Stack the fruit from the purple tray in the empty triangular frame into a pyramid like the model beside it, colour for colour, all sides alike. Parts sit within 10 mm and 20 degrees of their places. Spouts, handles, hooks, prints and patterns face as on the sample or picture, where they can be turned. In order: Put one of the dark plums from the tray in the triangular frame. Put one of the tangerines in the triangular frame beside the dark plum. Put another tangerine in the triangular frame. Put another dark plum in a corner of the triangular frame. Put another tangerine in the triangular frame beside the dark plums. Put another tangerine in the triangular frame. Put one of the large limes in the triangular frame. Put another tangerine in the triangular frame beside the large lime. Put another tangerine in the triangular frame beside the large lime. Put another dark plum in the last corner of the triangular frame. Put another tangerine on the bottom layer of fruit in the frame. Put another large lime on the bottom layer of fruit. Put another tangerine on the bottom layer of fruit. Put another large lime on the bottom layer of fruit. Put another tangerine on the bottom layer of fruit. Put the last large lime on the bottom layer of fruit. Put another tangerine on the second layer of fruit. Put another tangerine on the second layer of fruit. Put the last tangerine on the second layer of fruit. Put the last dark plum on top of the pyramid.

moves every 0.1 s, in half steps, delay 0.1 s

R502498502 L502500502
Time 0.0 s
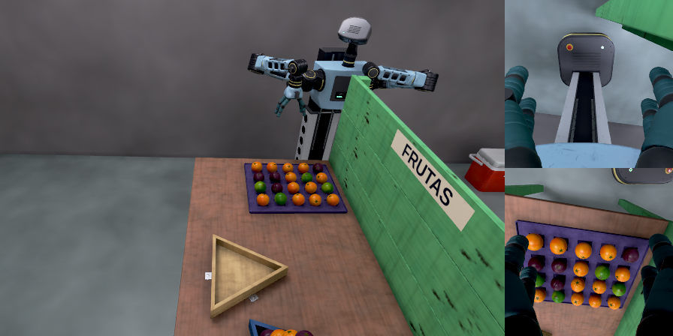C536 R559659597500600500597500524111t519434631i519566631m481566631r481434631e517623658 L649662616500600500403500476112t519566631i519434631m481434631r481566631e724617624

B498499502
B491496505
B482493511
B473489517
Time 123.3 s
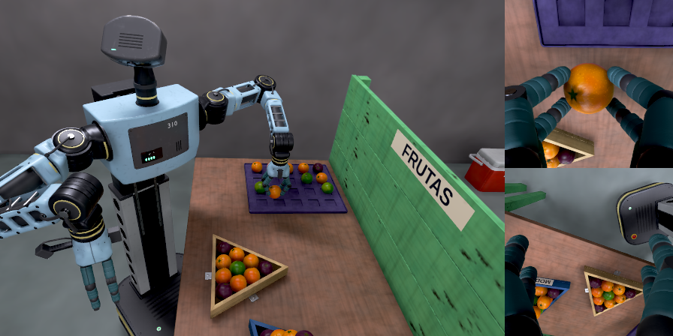C536 R430647352500600500456500590111t519434631i519566631m481566631r481434631e361625363 L534691478500600500600500508033t519525631i519475631m481474631r481526631e525619553

L443488382e577516387
L443488380
L445488382
L445490382498502502500
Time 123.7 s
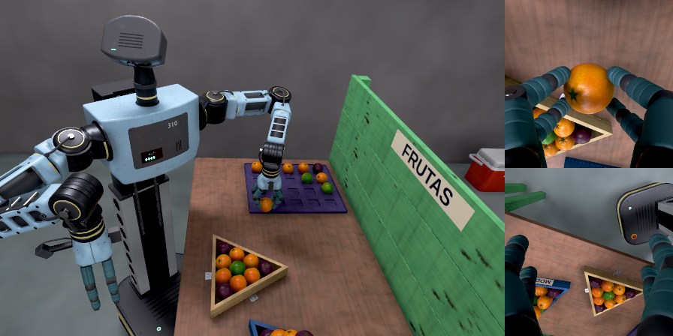C536 R430647352500600500456500590111t519434631i519566631m481566631r481434631e361625363 L525689460501600500600499508033t519525631i519475631m481474631r481526631e538622531

L445488382
L445488380e519502361
L445488380498502500500
L447490382
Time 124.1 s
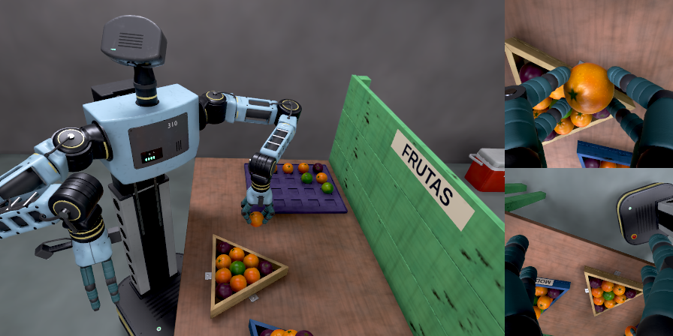C536 R430647352500600500456500590111t519434631i519566631m481566631r481434631e361625363 L516687438500600500600500507033t519525631i519475631m481474631r481526631e542623506

L447490382
L445494382
L445504382
L449516385
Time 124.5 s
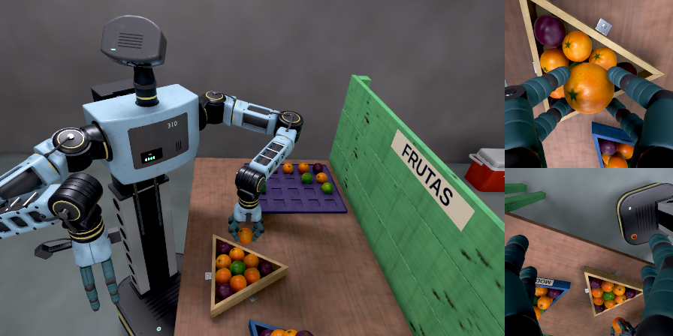C536 R430647352500600500456500590111t519434631i519566631m481566631r481434631e361625363 L506686417500600501600500506033t519525631i519475631m481474631r481526631e538624483

L455540399
L465562418
L478576452
L492574481
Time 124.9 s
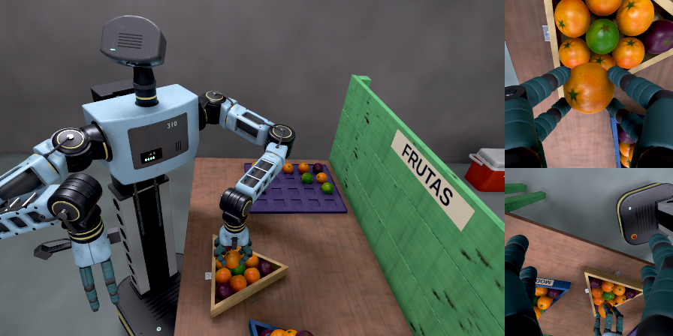C536 R430648351500600500456500590111t519434631i519566631m481566631r481434631e361625363 L498696398500600501600500506033t519525631i519475631m481474631r481526631e529629468

L500560498
L504544504
L504524504
hold
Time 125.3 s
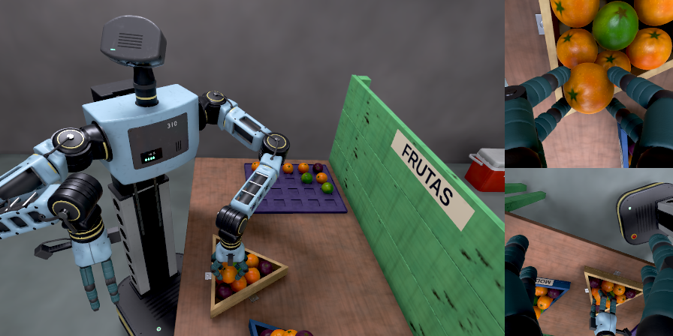C536 R430647352500600500456500590111t519434631i519566631m481566631r481434631e361625363 L498704398500600500600500506033t519525631i519475631m481474631r481526631e527634467

hold
hold
hold
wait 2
L502498504
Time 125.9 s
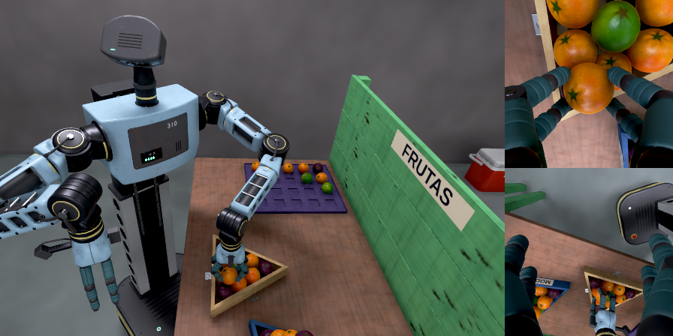C536 R430648352500600500456500590111t519434631i519566631m481566631r481434631e361625363 L498705398500600500600500506033t519525631i519475631m481474631r481526631e527634467

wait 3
Lt500497499i500504499m500505499r500495499
Lt500499500i500499500m500499500r500499500
Lt500502500i500498500m500498500r500502500
Lt500504500i500496500m500496500r500504500
Lt500504500r500504500
Li500498500r500502500
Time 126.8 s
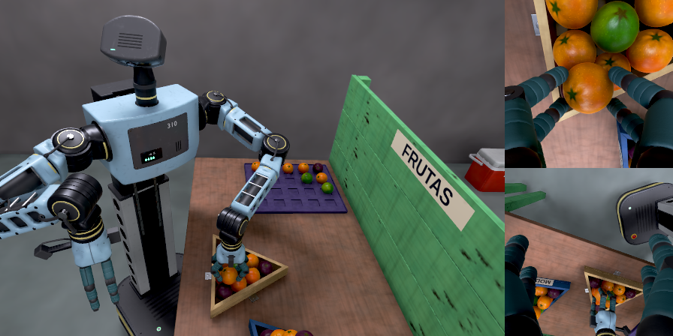C536 R430647352500600500456500590111t519434631i519566631m481566631r481434631e361625363 L498705398500600500600500506039t519528631i519472631m481470631r481529631e527634467

Lm500499500r500501500
Lt500501500m500501500
L500488504i500499500m500501500
L500468504
L511444515
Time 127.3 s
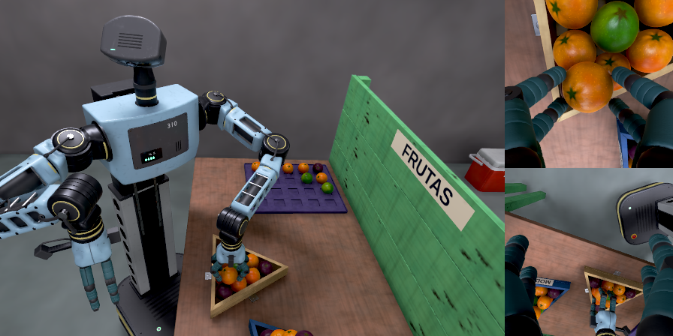C536 R430648352500600500456500590111t519434631i519566631m481566631r481434631e361625363 L498704398500600500600500506043t519530631i519470631m481470631r481530631e528633468

L525428536
L544430564t500505500i500495500m500495500r500505500
L560446590
L570468607e550474605
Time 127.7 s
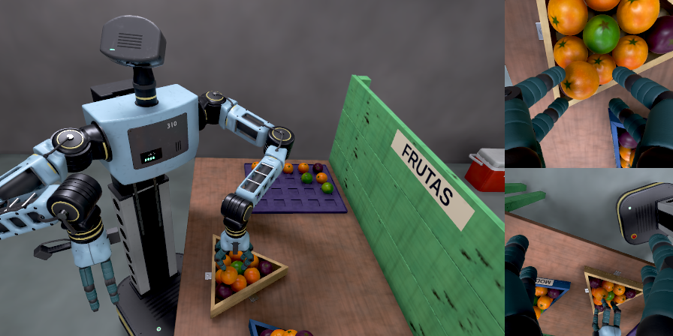C536 R430648352500600500456500590111t519434631i519566631m481566631r481434631e361625363 L503692405500600499600500506048t519532631i519468631m481468631r481532631e535627478

L574484615
L571496617
L569502619
L565506623502498500500
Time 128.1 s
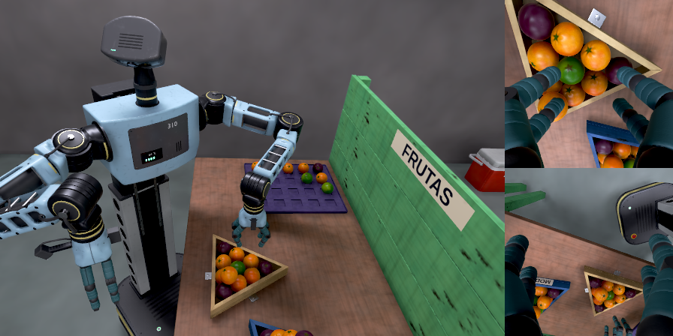C536 R430647352500600500456500590111t519434631i519566631m481566631r481434631e361625363 L516689424500600499600500506052t519534631i519466631m481465631r481534631e542624500

L558508626
L552508629
L544510631
L538510632
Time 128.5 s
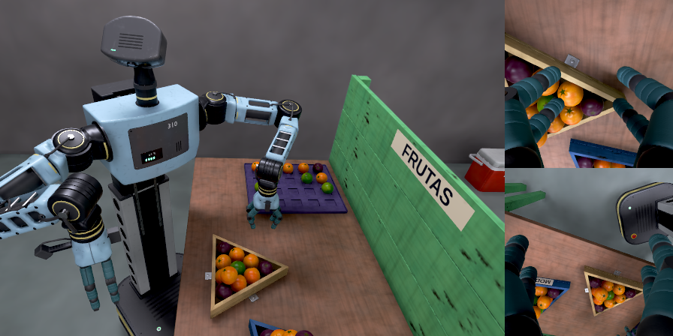C536 R430647352500600500456500590111t519434631i519566631m481566631r481434631e361625363 L526691446500600499600500507053t519534631i519465631m481465631r481534631e540623524

L529510635504498500500
L521508637
L515508638
L513508638
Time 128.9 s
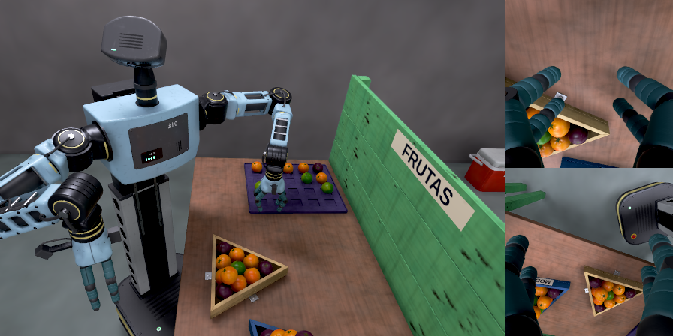C536 R430647352500600500456500590111t519434631i519566631m481566631r481434631e361625363 L531692470500600499600500508053t519534631i519465631m481465631r481534631e529620548

L511510638
L509510637e389476596
L501512637502498500500e380476583
L493516634e377474569
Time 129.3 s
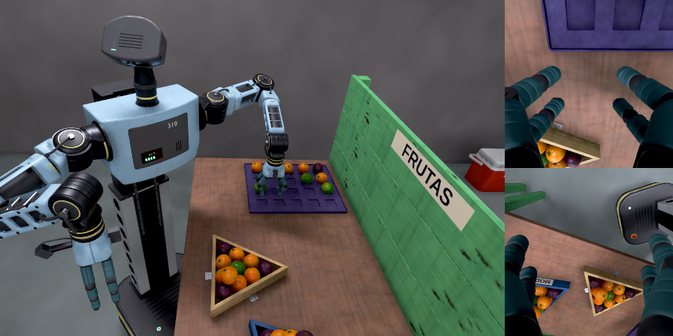C536 R430647352500600500456500590111t519434631i519566631m481566631r481434631e361625363 L534694494500600500600500508053t519534631i519465631m481465631r481534631e509616566

L485522633e379468553
L476532624e390464538
L463546611e407468523
L464552583
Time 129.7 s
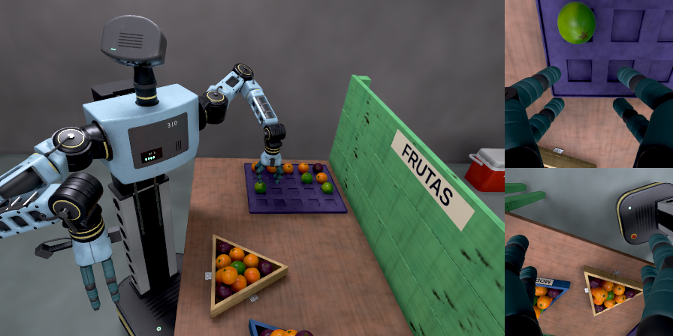C536 R430647352500600500456500590111t519434631i519566631m481566631r481434631e362625363 L530700519500600500600500509053t519534631i519465631m481465631r481534631e489610574

L473554548
L488544521
L495526506
hold
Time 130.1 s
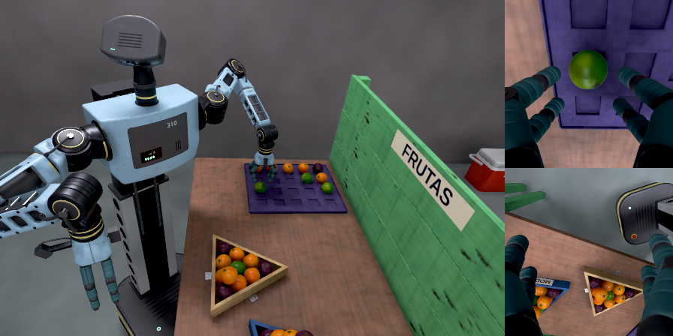C536 R430647352500600500456500590111t519434631i519566631m481566631r481434631e362625363 L527708525500600500600500509053t519534631i519465631m481465631r481534631e487609574

hold
hold
hold
hold
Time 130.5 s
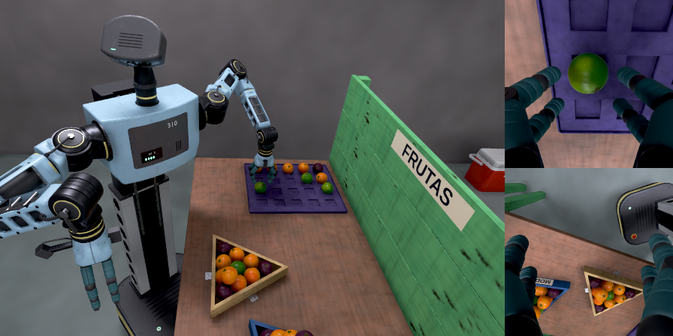C536 R430647352500600500456500590111t519434631i519566631m481566631r481434631e362625363 L527708525500600500600500509053t519534631i519465631m481465631r481534631e487609574

hold
L498500498
hold
hold
hold
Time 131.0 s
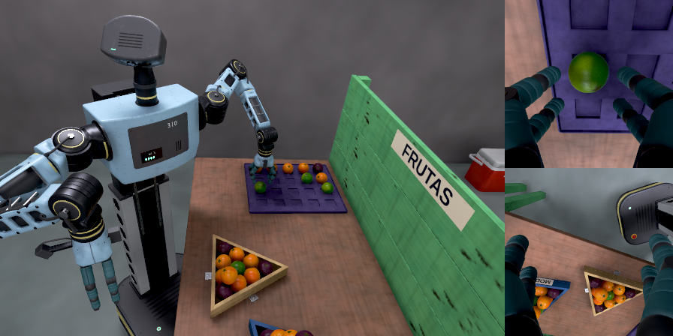C536 R430647352500600500456500590111t519434631i519566631m481566631r481434631e362625363 L527708525500600500600500509053t519534631i519465631m481465631r481534631e488609574

L498512502
L498528504498498500500t500496500i500504500m500504500r500496500
L498538504i500505500m500506500r500494500
L498540502i500503500m500503500r500497500e520520496
L498534502t500497499i500505499m500505499r500495499
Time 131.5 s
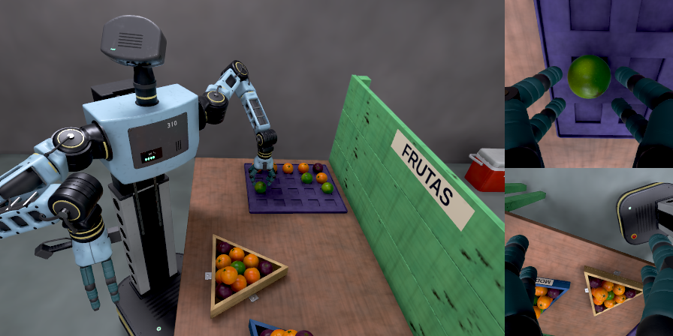C536 R430647352500600500456500590111t519434631i519566631m481566631r481434631e362625363 L526713525500600500600500510046t519531631i519469631m481469631r481531631e491611573

L498528500t499500500i500501500m500500499r500501500
L498516502m500499500r500501500
Lt500501501i500499501
hold
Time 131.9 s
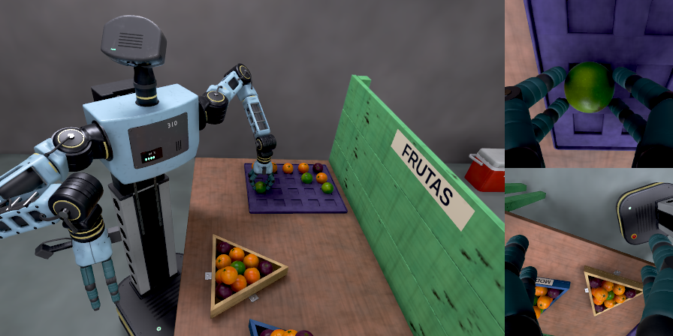C536 R430647352500600500456500590111t519434631i519566631m481566631r481434631e362625363 L526718525500600500600500510044t518531631i519470631m481470631r481530631e493613573

Lt500495500i500505500m500505500r500495500
Lm500505500
Lt500495500i500505500m500505500r500495500
Lt500495500i500505500m500499500r500499500
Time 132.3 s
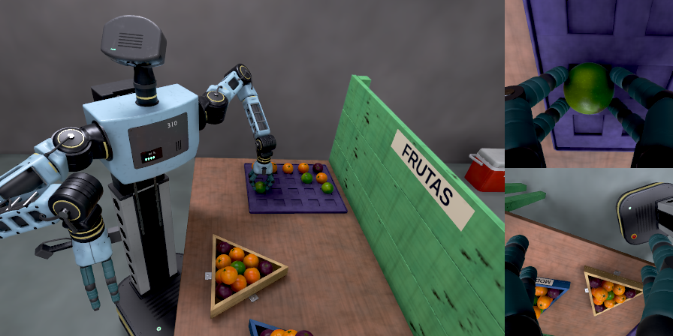C536 R430647352500600500456500590111t519434631i519566631m481566631r481434631e362625363 L526718525500600500600500510036t518526631i519474631m481472631r481527631e493613573

Lt500498500i500503500m500503500r500497500
Lt500496499i500508498m500509498r500492498
L500496500
L500476500
L500452498m500506499
L507426485500502500500
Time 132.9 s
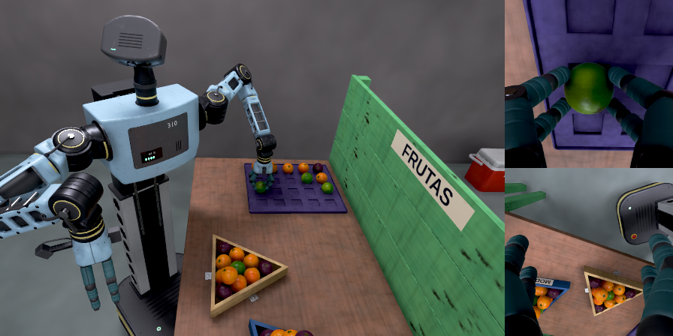C536 R430647352500600500456500590111t519434631i519566631m481566631r481434631e362625363 L527715525500600500600500510034t518525631i519475631m481474631r481526631e491611573

L519410464500506500500t500496499m500507499e488492501
L526414434500512500500i500508498m500508498r500492498e521510494
L527428408500518500500t500495499i500509498m500509498r500491498
L522446390500522500500
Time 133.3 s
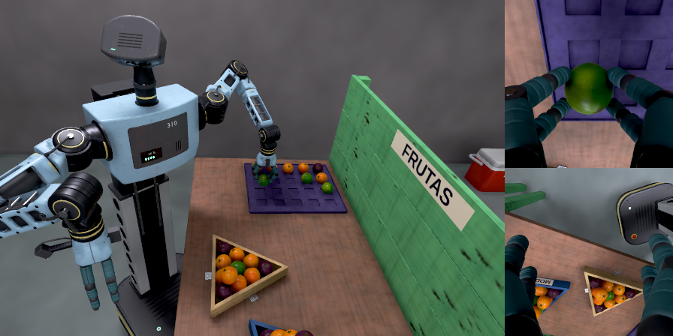C536 R430647352500600500456500590111t519434631i519566631m481566631r481434631e362625363 L530701518500600500600500505033t518525631i519475631m481474631r481526631e493611573

L519458379500526500500
L510470376500526500500
L504476374498526500500
L498482373498526500500
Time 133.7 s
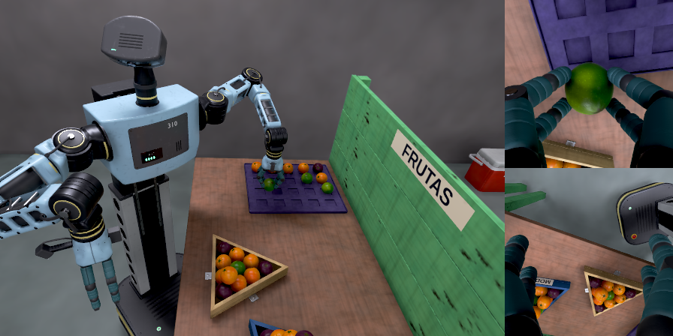C536 R430647352500600500456500590111t519434631i519566631m481566631r481434631e362625363 L533694496500600501599500490032t518525631i519476631m481474631r481525631e513616564

L492484373498528500500t500495498
L490486372498528500500
L488484372498528500500
L484484374498528500500e574514378
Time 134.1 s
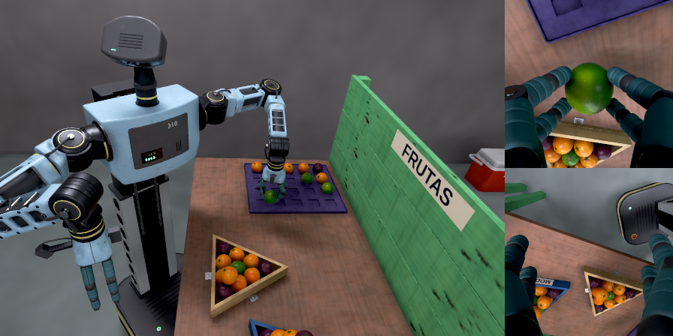C536 R430647352500600500456500590111t519434631i519566631m481566631r481434631e361625363 L532691470500600501596501471032t518524630i519476631m481474631r481525631e531621545

L478484375498528500500e562504375
L471484377498526500500e550500374
L465486378498526500500e536504369
L459486380498526500500
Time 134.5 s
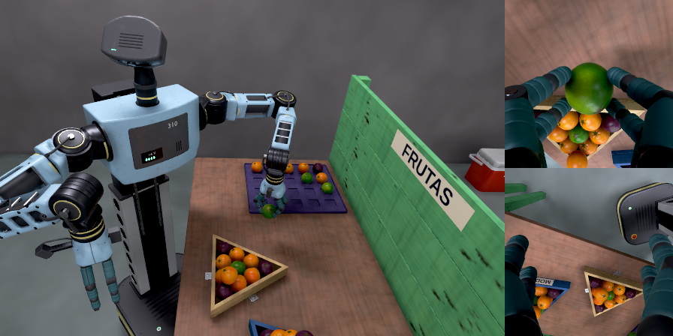C536 R430648352500600500456500590111t519434631i519566631m481566631r481434631e361625363 L529689451499600501591501458032t518524630i519476631m481474631r481525631e541622522

L455486381498526500500
L451490383498526500500
L447494384498526500500
L444502386498524500500
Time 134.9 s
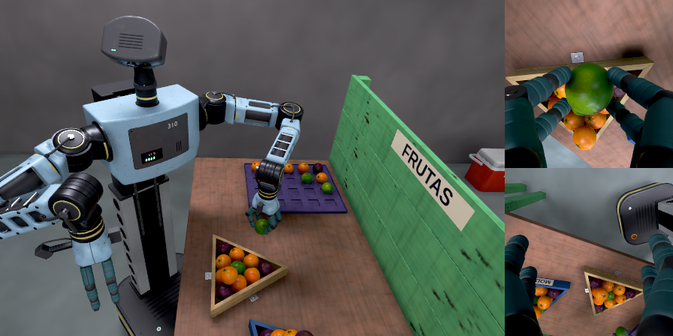C536 R430647352500600500456500590111t519434631i519566631m481566631r481434631e361625363 L521687429499600501582501443032t518524630i519476631m481474631r481525631e542623499

L444514390498522500500
L451540407
L459564428498508500500
L476576458
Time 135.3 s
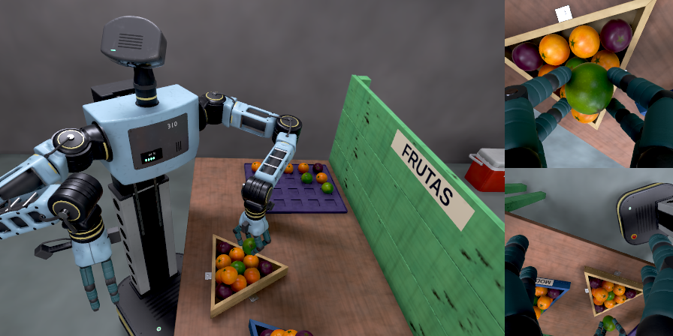C536 R430648352500600500456500590111t519434631i519566631m481566631r481434631e361625363 L511691410499600501575501434032t518524630i519476631m481474631r481525631e536627479

L490574483
L500558500496500500500
L503542506
L502522504
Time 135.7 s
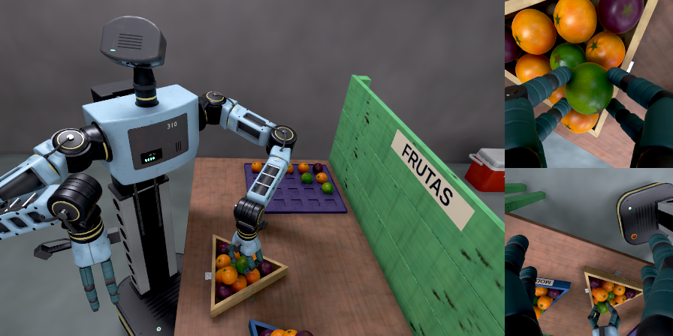C536 R430647352500600500456500590111t519434631i519566631m481566631r481434631e361625363 L509703406499600501575501433032t518524630i519476631m481474631r481525631e534632476

hold
hold
hold
L502500504
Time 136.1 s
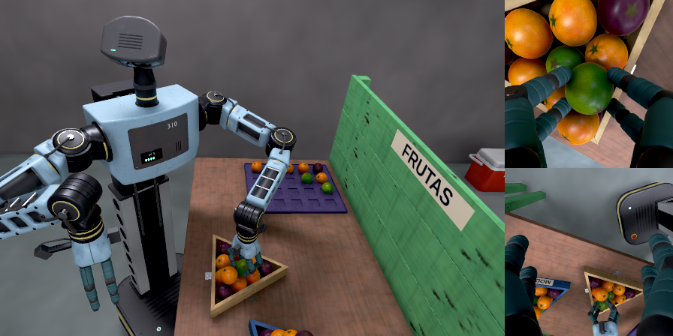C536 R430648352500600500456500590111t519434631i519566631m481566631r481434631e361625363 L509705406500600500575500433032t518524630i519476631m481474631r481525631e534632477

hold
hold
L502498504
L501500506
hold
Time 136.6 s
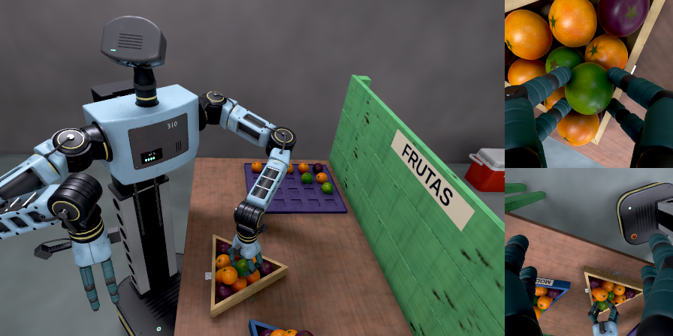C536 R430648352500600500456500590111t519434631i519566631m481566631r481434631e361625363 L509705406500600500575500433032t518524630i519476631m481474631r481525631e534633477

hold
hold
Lt500497499i500506498m500507498r500493498
Lt500499500i500502500m500502500r500498500
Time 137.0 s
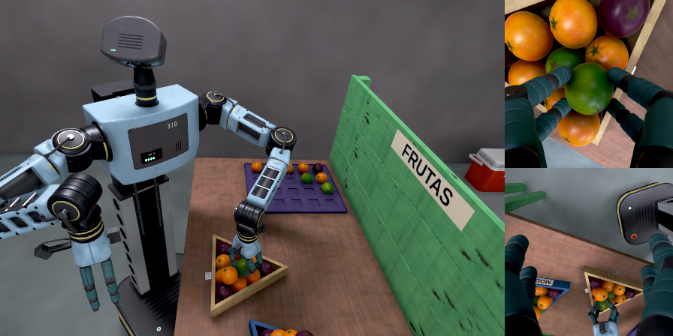C536 R430648352500600500456500590111t519434631i519566631m481566631r481434631e361625363 L509705406500600500575500433032t518525630i519476631m481474631r481525631e534633477

Lt500501500i500499500m500499500r500501500
Lt500503500i500497500m500497500r500503500
Lt500503500i500496500m500496500r500504500
Li500497500
Lm500499500
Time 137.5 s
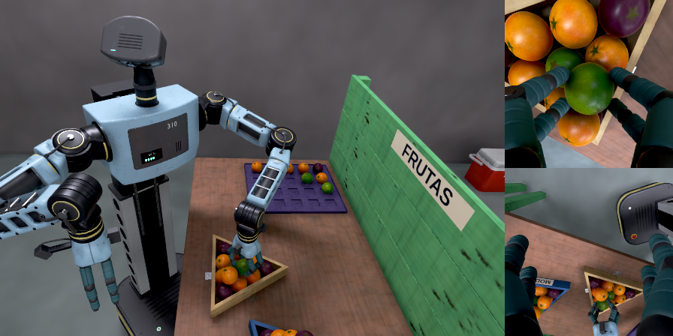C536 R430648352500600500456500590111t519434631i519566631m481566631r481434631e361625363 L509705406500600500575500433039t518528630i519473631m481471631r481529631e534633477

hold
L500494502
L500476502
L501456506
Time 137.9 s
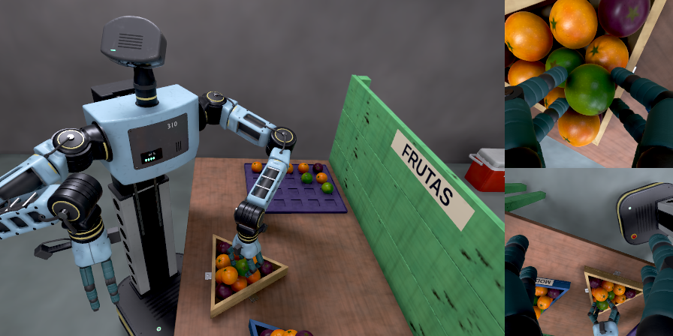C536 R430648352500600500456500590111t519434631i519566631m481566631r481434631e361625363 L509704406500600500575500433040t518528630i519472631m481470631r481530631e534632477

L505434529t500501500i500498500e518464524
L513424557500502502500t500506500i500494500m500495500r500504500
L519434592500506504500t500506501r500505500
L525454617501510506500r500504500
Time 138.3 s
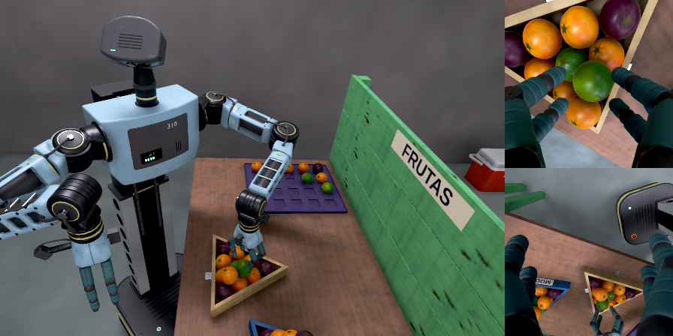C536 R430648352500600500456500590111t519434631i519566631m481566631r481434631e361625363 L511692414499600499574500433049t518533631i519468631m481468631r481533631e539626486

L528476629501512508500
L528488633501514510500
L527496635501516510500i500499500
L525502635501516510500
